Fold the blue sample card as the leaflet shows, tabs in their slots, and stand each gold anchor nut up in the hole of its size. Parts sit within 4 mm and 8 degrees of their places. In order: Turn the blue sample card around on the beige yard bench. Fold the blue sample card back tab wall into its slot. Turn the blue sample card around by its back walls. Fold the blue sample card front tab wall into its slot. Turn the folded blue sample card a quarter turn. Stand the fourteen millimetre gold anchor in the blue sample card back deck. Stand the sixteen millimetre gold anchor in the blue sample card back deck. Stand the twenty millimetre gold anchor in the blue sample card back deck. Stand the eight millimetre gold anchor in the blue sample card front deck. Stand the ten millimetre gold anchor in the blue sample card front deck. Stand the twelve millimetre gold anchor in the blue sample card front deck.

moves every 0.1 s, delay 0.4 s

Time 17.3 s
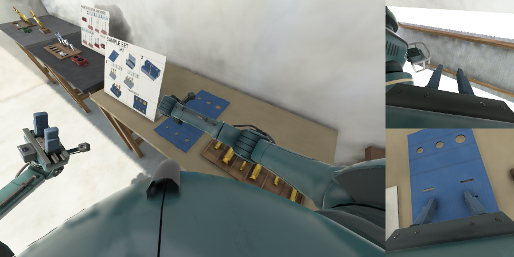C552 R497630367535581547580500440069e542588302 L422558297558420512435462566035e380582219 E491552

R501505499499500500497 L500500500
R501505499499500500497
R501505499499500500497
R501505499499500501497
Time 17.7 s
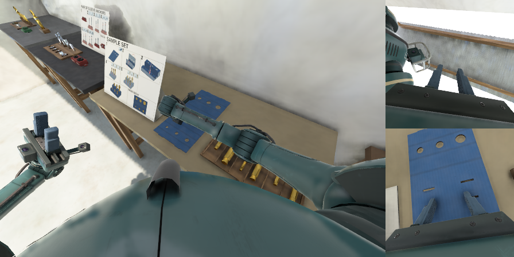C552 R497630367535581547580500440067e542588302 L422558297558420512435462566035e380582219 E491552

R501503499499500501497
R500500497499500500497
R497495489499498500497
R493491481499496500500
R488492474500495500497
R485496469500495500497
R483499466500495500497e500509492
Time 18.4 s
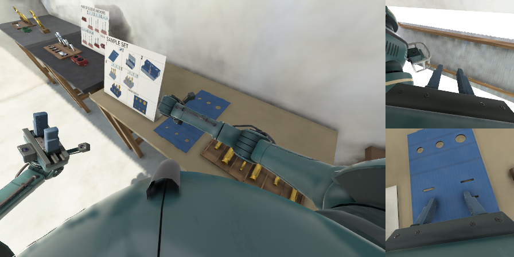C552 R497630365534582546580500441067e543589301 L422558297558420512435463566035e380582219 E491552

R483499466500495500497
R485500470500496500497
R488500475500497500497
R493500486500498500497
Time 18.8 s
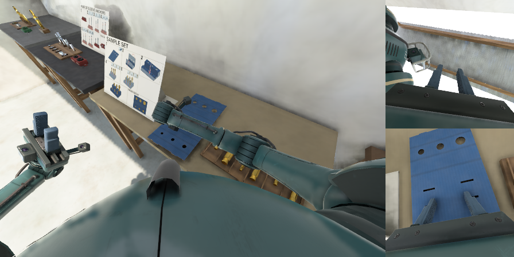C552 R492627354531582549584500446067e544592299 L422558297558420512435463566035e380582219 E491552

R497500495500499500497
R500500500499500500497
R500500500499500500497
R500500500500500500497
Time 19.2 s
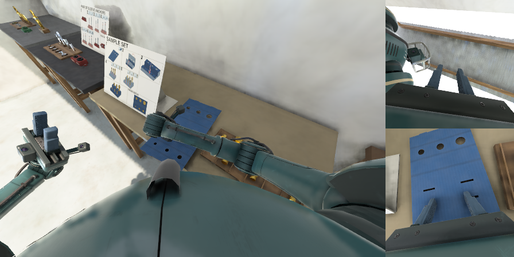C552 R486627343528582551587501451067e543595295 L422558297558420512435462566035e380582219 E491552

R500500500500500500497
R501500500500500500497
R501500500500500500497
R500500500500500500497
R499500500500500500497e504489512
